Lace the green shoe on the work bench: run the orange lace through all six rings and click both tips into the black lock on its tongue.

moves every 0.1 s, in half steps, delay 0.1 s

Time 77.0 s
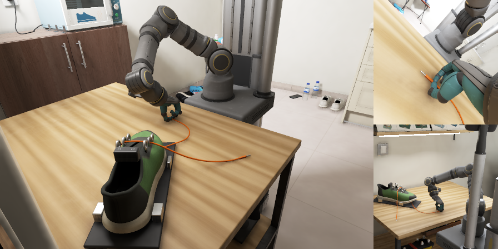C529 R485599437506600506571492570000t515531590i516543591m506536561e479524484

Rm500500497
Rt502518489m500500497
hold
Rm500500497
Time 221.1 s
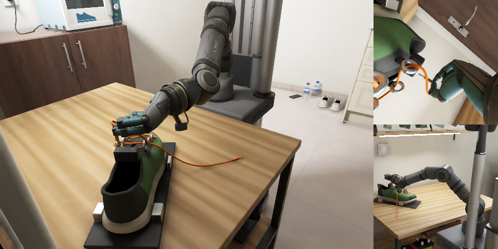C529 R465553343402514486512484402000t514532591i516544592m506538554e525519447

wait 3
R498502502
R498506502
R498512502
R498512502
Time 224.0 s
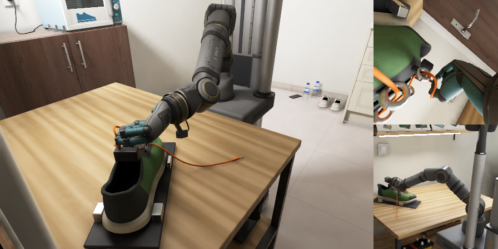C529 R465558343402514486512484402000t514533591i516544592m506538553e525521446

R498496500
hold
R498496500
Rt503516490i503485489
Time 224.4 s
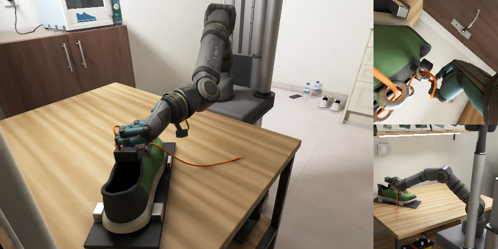C529 R465557343402515486512484402000t514533591i516543592m506538553e525520446

Rt502511493i502489492m500500499
Rt502510495i502491494
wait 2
R498498502t502513492i503488491m500500501
R498500502i503487491
Rt502509494i502492493m499499503
Rt501501498i500501498m499498506
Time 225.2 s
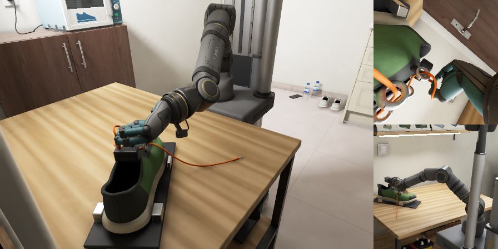C529 R465557343402514486512484402000t514533591i516543592m506538553e525520446

Rt500495499i499508499m500498507
Rt501494500i499509500m500500507
Rt500494501
Rm500501503
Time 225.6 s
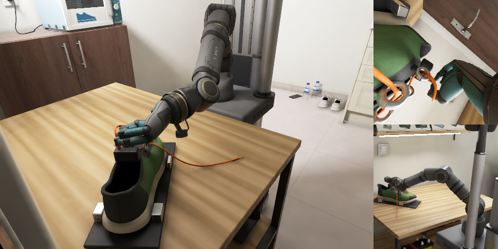C529 R465557343402514486512484402003t515528590i515551591m505536561e525520446

Rt500499500i500501500
hold
R504498502i500499500
R514494503
R529488505
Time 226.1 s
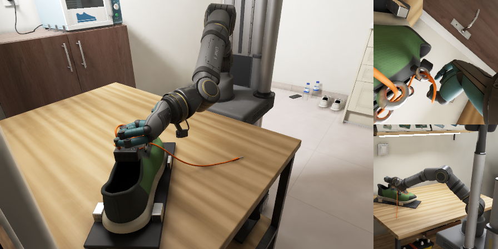C529 R466557343402514486512484402006t515526590i515553592m505537562e525520446

R543482510500500498500
R556486516503496490500
R567494523506494477500
R574506533510490465500
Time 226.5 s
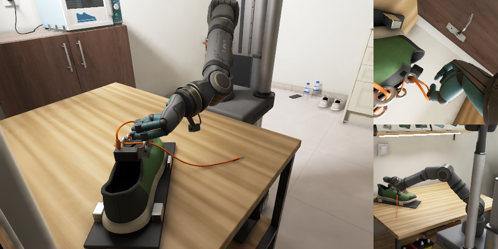C529 R474555345403518485513485402005t515527590i515552592m505537562e527517448

R580514538515488454500
R581520542517486450500
R583522542517484448500
R583524542517484448500
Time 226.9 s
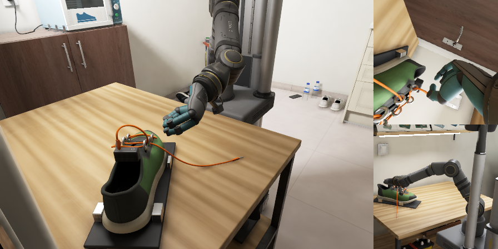C529 R489559351413544480517489402005t515527590i515552592m505537562e529509458

R581524542517484446500
R577528544519484446500
R575532545519484446500
R571540545519484446500
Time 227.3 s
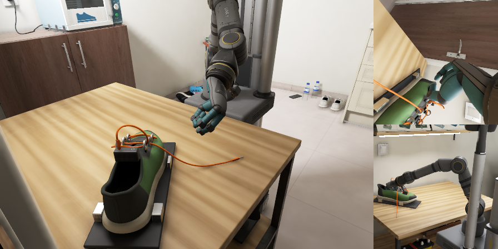C529 R504565359433571479524493403005t515527590i515552592m505537562e528503467

R567548543517484446500
R561554544517484446500
R559556544517484446500
R559556544517484446500
